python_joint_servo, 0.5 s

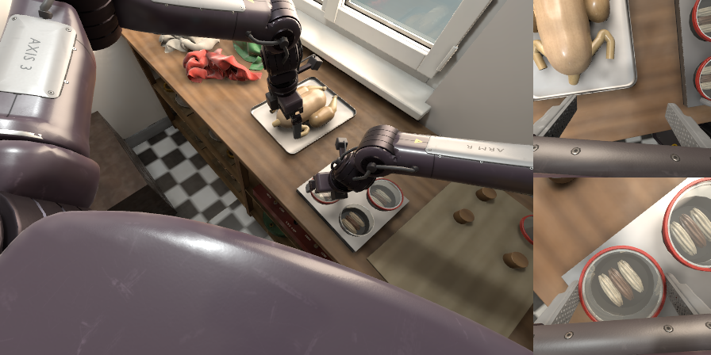R joints 87 26 -116 105 -53 -23 140, 447 -47 48, 26 12 -96, 43 -90 0, 99. L joints 102 29 -114 87 -63 9 102, 560 118 161, 12 -12 -99, -73 -68 0, 110. Torso joints 749. Base. Camera 113 21 661, 44 16 -88, 34 -94 0
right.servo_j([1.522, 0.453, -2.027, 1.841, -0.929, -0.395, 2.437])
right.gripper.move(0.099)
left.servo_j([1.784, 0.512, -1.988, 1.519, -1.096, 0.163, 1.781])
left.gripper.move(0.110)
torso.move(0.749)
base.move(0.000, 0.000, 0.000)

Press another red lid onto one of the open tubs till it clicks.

right.servo_j([1.539, 0.449, -2.036, 1.848, -0.932, -0.378, 2.453])
right.gripper.move(0.090)
left.servo_j([1.787, 0.513, -1.987, 1.519, -1.099, 0.166, 1.782])
torso.move(0.747)
